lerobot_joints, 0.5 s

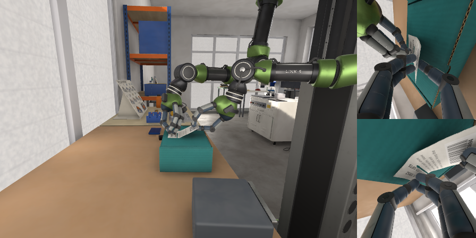R joints 4 1 91 2 -60 -110, 559 -161 99, 26 61 -75, -52 74 43, 0, tips 0 -3 145, 12 7 147, -12 5 146. L joints -48 1 91 -7 -76 26, 474 -124 116, 77 -33 -55, -50 21 -84, 1, tips 0 9 145, 12 -9 147, -12 -9 147. Torso joints 808. Base. Camera 769 383 271, -39 -89 -22, -92 40 1
{"right_j1.pos": 3.7, "right_j2.pos": 0.5, "right_j3.pos": 91.0, "right_j4.pos": 1.8, "right_j5.pos": -59.6, "right_j6.pos": -110.0, "right_grip.pos": 0, "right_thumb_x.pos": 0.0, "right_thumb_y.pos": -3.2, "right_thumb_z.pos": 144.5, "right_index_x.pos": 11.5, "right_index_y.pos": 7.3, "right_index_z.pos": 147.0, "right_middle_x.pos": -11.5, "right_middle_y.pos": 5.0, "right_middle_z.pos": 146.2, "left_j1.pos": -48.0, "left_j2.pos": 0.6, "left_j3.pos": 91.1, "left_j4.pos": -7.1, "left_j5.pos": -76.4, "left_j6.pos": 25.6, "left_grip.pos": 1, "left_thumb_x.pos": 0.0, "left_thumb_y.pos": 8.9, "left_thumb_z.pos": 145.2, "left_index_x.pos": 11.5, "left_index_y.pos": -8.7, "left_index_z.pos": 146.6, "left_middle_x.pos": -11.5, "left_middle_y.pos": -8.9, "left_middle_z.pos": 146.5, "t1.pos": 808.2, "forward.pos": 0.0, "left.pos": 0.0, "turn_left.pos": 0.0}

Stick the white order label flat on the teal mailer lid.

{"right_j1.pos": 3.5, "right_j2.pos": 0.4, "right_j3.pos": 90.9, "right_j4.pos": 1.6, "right_j5.pos": -59.2, "right_j6.pos": -109.8, "right_grip.pos": 0, "right_thumb_x.pos": 0.0, "right_thumb_y.pos": -1.8, "right_thumb_z.pos": 144.0, "right_index_x.pos": 11.5, "right_index_y.pos": 2.1, "right_index_z.pos": 145.4, "right_middle_x.pos": -11.5, "right_middle_y.pos": 4.5, "right_middle_z.pos": 145.5, "left_j1.pos": -43.9, "left_j2.pos": 12.0, "left_j3.pos": 84.1, "left_j4.pos": 2.0, "left_j5.pos": -101.2, "left_j6.pos": 20.9, "left_grip.pos": 13, "left_thumb_x.pos": 0.0, "left_thumb_y.pos": 19.3, "left_thumb_z.pos": 145.5, "left_index_x.pos": 11.5, "left_index_y.pos": -14.3, "left_index_z.pos": 146.6, "left_middle_x.pos": -11.5, "left_middle_y.pos": -14.4, "left_middle_z.pos": 146.5, "t1.pos": 808.0, "forward.pos": 0.1, "left.pos": 0.1, "turn_left.pos": 0.0}
